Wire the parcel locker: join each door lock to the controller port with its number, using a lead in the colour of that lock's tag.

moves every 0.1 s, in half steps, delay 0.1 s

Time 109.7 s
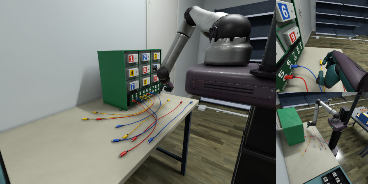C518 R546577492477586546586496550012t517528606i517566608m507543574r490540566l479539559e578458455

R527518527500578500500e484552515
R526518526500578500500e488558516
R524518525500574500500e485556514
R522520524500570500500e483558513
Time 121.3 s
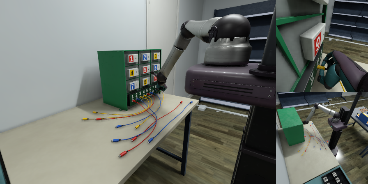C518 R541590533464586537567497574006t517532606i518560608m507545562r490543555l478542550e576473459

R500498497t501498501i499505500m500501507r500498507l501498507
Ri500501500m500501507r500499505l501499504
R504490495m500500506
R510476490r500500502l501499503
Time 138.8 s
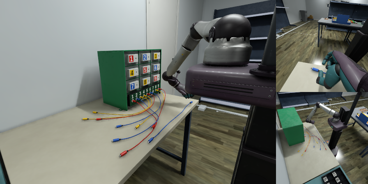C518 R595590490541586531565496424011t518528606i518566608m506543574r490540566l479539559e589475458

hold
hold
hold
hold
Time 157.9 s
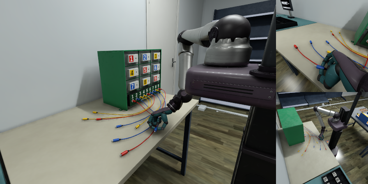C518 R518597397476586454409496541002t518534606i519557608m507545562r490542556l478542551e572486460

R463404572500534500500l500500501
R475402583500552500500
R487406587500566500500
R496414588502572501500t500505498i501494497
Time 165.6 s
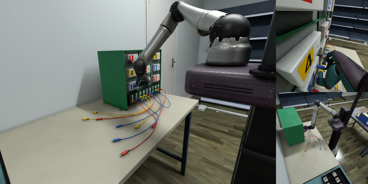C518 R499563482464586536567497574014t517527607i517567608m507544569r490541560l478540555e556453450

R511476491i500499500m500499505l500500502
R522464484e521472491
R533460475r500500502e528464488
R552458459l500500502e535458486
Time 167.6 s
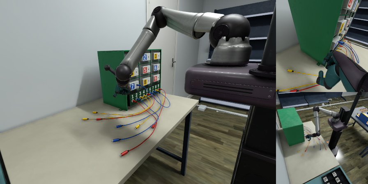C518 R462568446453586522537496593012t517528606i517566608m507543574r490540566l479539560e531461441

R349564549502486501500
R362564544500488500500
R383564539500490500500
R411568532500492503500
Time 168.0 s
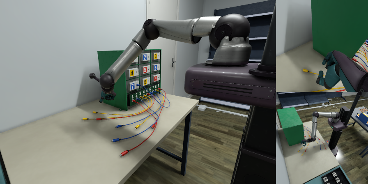C518 R438579453452586519530496595012t517528606i517566608m507543574r490540566l479539560e519475436

R436570523500494503500
R461566516
R479554509
R491538506
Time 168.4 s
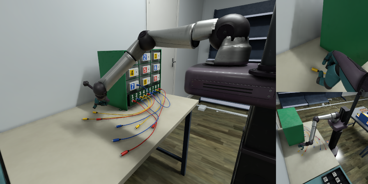C518 R427590456451586517527496596012t517528606i517566608m507543574r490540566l479539560e513488431

hold
hold
hold
hold
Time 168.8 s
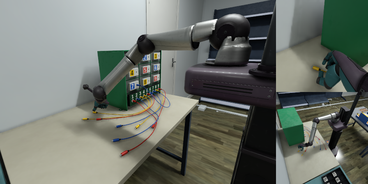C518 R426594457451586517527496596012t517528606i517566608m507543574r490540566l479539560e511493429

hold
hold
hold
R503496502
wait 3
R495508506
R488520513
R480532520
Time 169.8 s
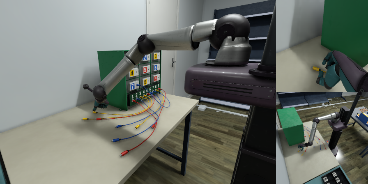C518 R426594457451586517527496596012t517528606i517566608m507543574r490540566l479539560e511493429

R479536522500498500500
R484538516
R493536510
R498530503
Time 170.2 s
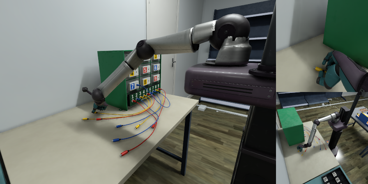C518 R422599460451586517526496596012t517528606i517566608m507543574r490540566l479539560e510500426

R500524503
R502518501
R502514501
R503508500
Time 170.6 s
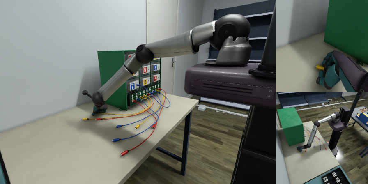C518 R422604461451586517526496597012t517528606i517566608m507543574r490540566l479539560e509505424

R503508500t500500501
hold
Rt500504501i501495500
hold
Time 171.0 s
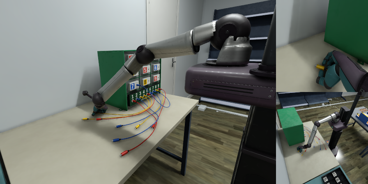C518 R422604461451585517526496597011t518529605i517566608m507543574r490540566l479539560e509506424

Ri500495500
Rt499502501i500495500
Ri500495500
Rt499502501i501495500
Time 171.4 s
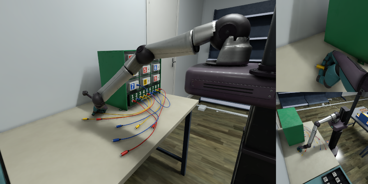C518 R422605461451585517526496597004t519532605i518560608m507543574r490540566l479539560e509506424

Rt498500501i500499500
Rt499503499i501496498m500500499r500500499l500500499
Rt499506497i501493496m500500497r500500497l500500497
Rt500509496i502491495l501500497
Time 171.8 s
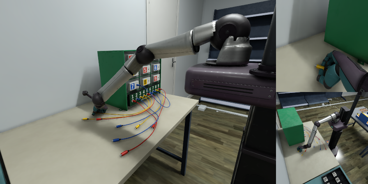C518 R422605461451585517526496596002t519533606i519558608m507543574r490540566l479539559e509506424

Rm500500497r500500497
Rm500500497r500500497l501501497
Rt499508497i501491496m500500497
Rm500500497r500500497
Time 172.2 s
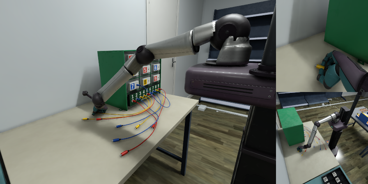C518 R422605461451586517526496596001t519535605i519557607m507543570r490540562l479539556e509506424

Rm500500497r500500497l500500498
hold
Rm500500497r500501497l500500498
R506498499
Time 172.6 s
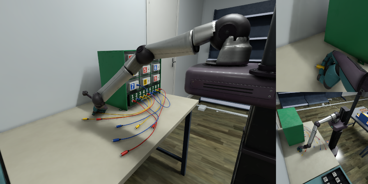C518 R421605461451585517526496596000t519535605i519557607m507543566r490540559l479540553e509506424

R506486499
R504472501m500501498r499501499l500501499
R503458500t500507497i502493496e507470517
R504442498t500504498i501495497r500501499e511456523
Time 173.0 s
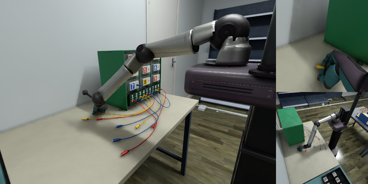C518 R422603461451586517526496597001t518535606i519557608m507544564r490541557l479540552e509504424

R507428493t500503499i500496498r500502499l500501499e513444527
R523422475500496500500l500501500
R549428442498490499500r500501500
R578444406498484499500
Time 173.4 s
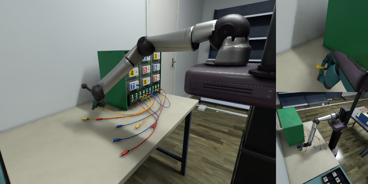C518 R423592459451586516525496597002t518534606i518557608m507544563r490543556l478542551e511495429

R599462384500482500500t500504498i501495498
R610474372500480500500t500506497i501494497m500501500e525434520
R613482367500480500500t501507496
R616482367500480500500i502493496
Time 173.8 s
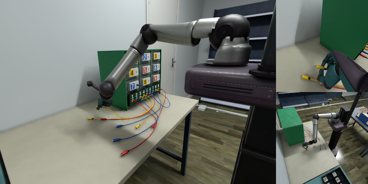C518 R438585440450586511515496599002t518534606i518557608m507545563r490543556l478542551e515481433

R619478369500480500500t501508496i502492496
R625466381500484500500i502491495e510462503
R633452398t501510495i501490495
R636432431497498500500
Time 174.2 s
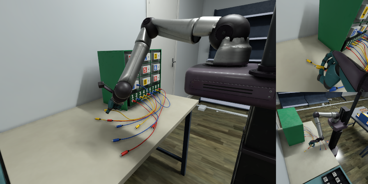C518 R457581419449586506505496600002t518534606i520557608m507545563r490543556l478542551e517474434

R639414465497506500500
R635398501500516500500
R627388530500524500500e586400528
R617384553500528500500e607390526
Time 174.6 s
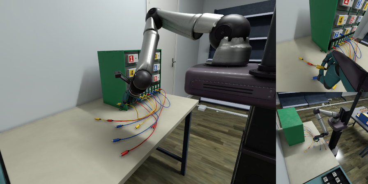C518 R478568414449586508509497600001t518534606i519556608m507545563r490543556l478542551e523463436

R612382566500530500500e628380518
R611382575500532500500e642372501
R609384581501534498500e653370482
R604396592501538498500e659378467
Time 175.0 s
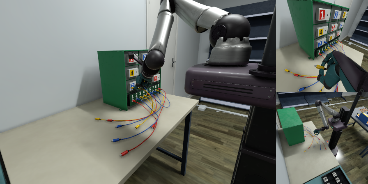C518 R496549424451586516526497597001t518534606i519556608m507545563r490543556l478542551e542444439

R598412607500542500500e654394454
R582438626500544500500t501508496i501492496e630426460
R564468640500546500500t501505498i501495498r499501499l500500499e593464481
R540496642500544500500i501496498e554500507
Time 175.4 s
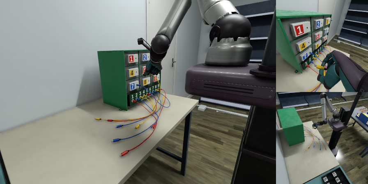C518 R511535442456586527547497588002t518534606i518556608m507545563r490543556l478542551e567426433

R518512636500538500500e523524526
R497518621500530500500l501500501e501536536
R478518602501520498500t500506497i501494497e487540535
R462516584501514498500t500507496i501493496l501500500e477540532
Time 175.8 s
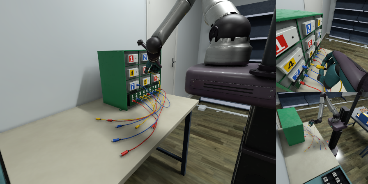C518 R514537464462586535564497577002t519534606i519557608m507545563r489544556l478542551e574428436

R454512568t501506497i501494497e472536529
R453506552502504501500t501505498i501495498
R460504538t501504498r500499500
R471502523l500500501
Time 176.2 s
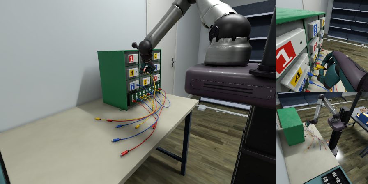C518 R507539476464586537567496574002t519534606i519557608m507545563r489544556l478542551e570434441

R483500513
Rr500500501
R500500500
hold
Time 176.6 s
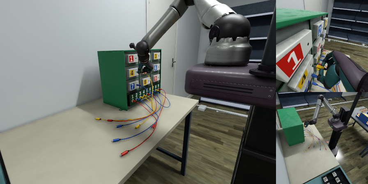C518 R504539478464586537567496574002t519534606i519557609m507545563r490543557l478542551e568436442

hold
hold
hold
R502500497
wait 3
R493498503
R486498509
R482498512
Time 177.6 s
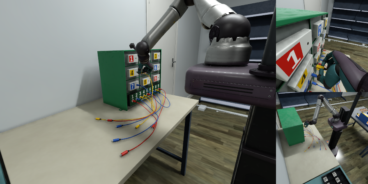C518 R504539478464586537567496574002t519534606i519557609m507545563r490543557l478542552e568436442

R485498511
R489498509
R493496507
R493496507
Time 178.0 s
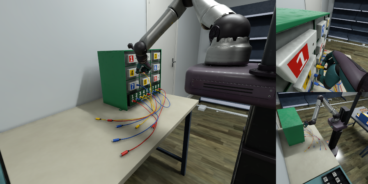C518 R501539480464586537567496574002t519534606i519557609m507545563r490543557l478542552e566437443

R494496505
Rt500505498i501494497
Rt500506498i501493496r500500499
hold
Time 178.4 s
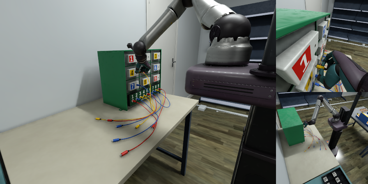C518 R501539481464586537568496574002t518534606i519557608m507545563r490543557l478542552e566437443

Rt501508497i501492496
Rt502509496i502491495l500500499
R499498502i502490495
Rt502515492i503485491l501500500
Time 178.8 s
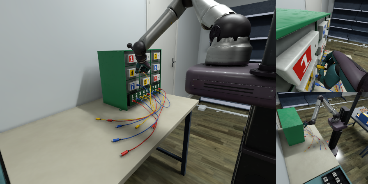C518 R500539481464586537568496574001t518535606i518557608m507545563r490543556l478542551e566437443

Rt503521487i504480485
R496498502t503522486i504479485
R491498506
R487498508t504522486
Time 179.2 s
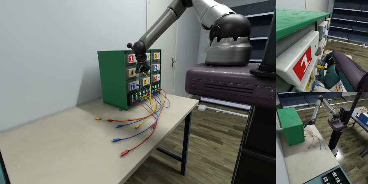C518 R500539481464586537567496574001t518535606i519557608m507545563r490543556l478542551e566437443

R481498509i505478484
R479498512
R477498511
R479496509
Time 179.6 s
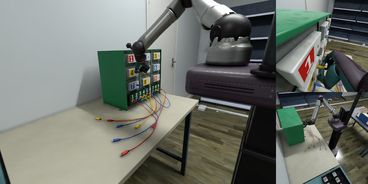C518 R499539482464586537568496573001t517535606i518557608m507545563r490543556l478542551e565438443

hold
hold
Rt504521487
hold
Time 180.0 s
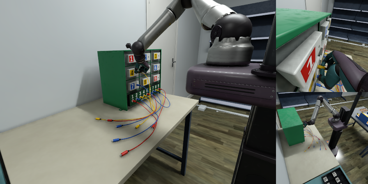C518 R499539483464586537568497573000t516536605i518557608m507545563r490543556l478542551e564438443

hold
R489498505
R496498499
R502498497
R505498494
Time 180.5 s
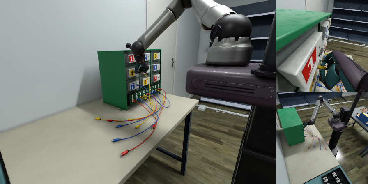C518 R499539483464586537568497573000t514536605i518557609m507545563r490543556l478542551e564438443

R505498494
hold
R504498495
hold
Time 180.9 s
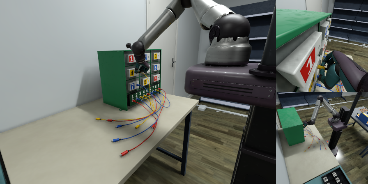C518 R499539483464586537567496574000t515536606i518557609m507545563r490543556l478542551e565438443

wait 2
Rt502512494i502488493
Rt499500500i500499500
Rt500498500i500502500
Rt500496500i500504500
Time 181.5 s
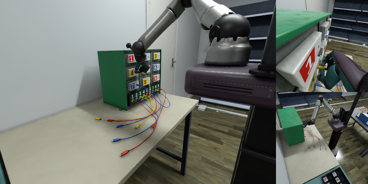C518 R499539482464586537567496574001t516535606i518557609m507545563r490543556l478542551e565437443

Rt500492500i499509499m500499503r500499502l500499501
Rt501492500i499509498m500498507r500497503l500500503
Rt501497500i499505499m500498507r500498506l500499503
Rt502501500m500499507r500499504l501497504
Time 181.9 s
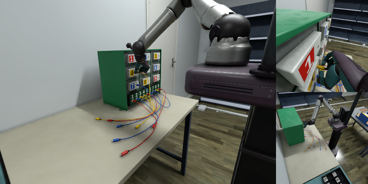C518 R499539482464586537567496574012t516528606i517565608m507544566r490542558l478541552e565437443

R505492496i500499500m500500505r500500503l501498505
R511478491i500499500r500500502l500500503e516488492
R520466482r500500502l500501503e526474484
R533458475r500500502l500500502
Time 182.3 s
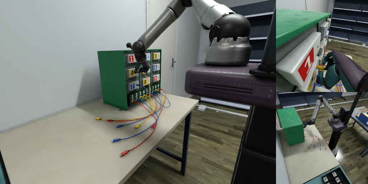C518 R500538482464586537567497574011t517528606i517566608m507543573r490540562l478539557e566437442

R549458459r500500502
R570456444r500500502
R583456419500496500500r500500502e559432439
R590458392500488500500e563422420
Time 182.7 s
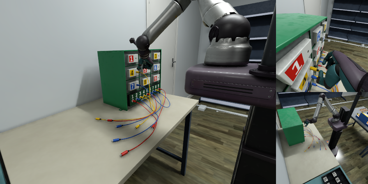C518 R506531476464586537567497574011t518529606i517566608m507543574r490540565l478539559e572429437

R568470364500474500500e551428416
R534488344498456499500e527444428
R495506333498442499500e499468457
R466520332498434499500e471492489
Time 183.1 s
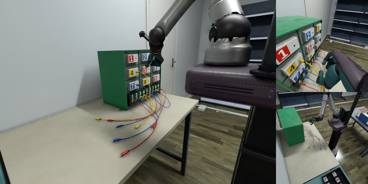C518 R517526457460585533558496581011t518529606i517566608m507543574r490540566l478539559e580418424

R451534336500430500500e442518522
R441548342500430500500e412546550
R434564352500430500500e378578570
R429580360497432500500e352606576
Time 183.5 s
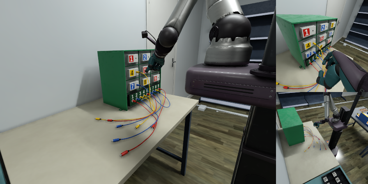C518 R510530430451586516525496597011t518529606i517566608m507543574r490540566l478539559e573419425

R425598375497436500500e333630567
R424612386499440502500e329646549
R423624398500444500500e339654529
R425632406500448500500e357654510
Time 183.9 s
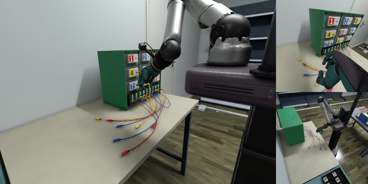C518 R498545408449586497488497599011t518529606i517566608m507543574r490540566l478539559e547438437

R424636413500450500500
R424636418500452500500
R427632423500452500500
R432624426500456500500
